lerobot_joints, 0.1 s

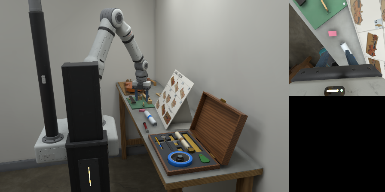R joints 45 26 118 0 37 -20, 381 -324 105, -1 1 -100, -42 -91 0, 56. Torso joints 551. Base. Camera -1103 -69 582, 94 -17 -29, -18 -98 -1
{"j1.pos": 45.3, "j2.pos": 25.8, "j3.pos": 117.9, "j4.pos": -0.1, "j5.pos": 36.8, "j6.pos": -20.1, "grip.pos": 51, "t1.pos": 550.6, "forward.pos": 0.0, "left.pos": 0.0, "turn_left.pos": 0.0}

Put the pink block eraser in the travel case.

{"j1.pos": 41.4, "j2.pos": 30.0, "j3.pos": 112.6, "j4.pos": 0.6, "j5.pos": 37.6, "j6.pos": -14.2, "grip.pos": 51, "t1.pos": 550.5, "forward.pos": 0.0, "left.pos": 0.0, "turn_left.pos": 0.0}
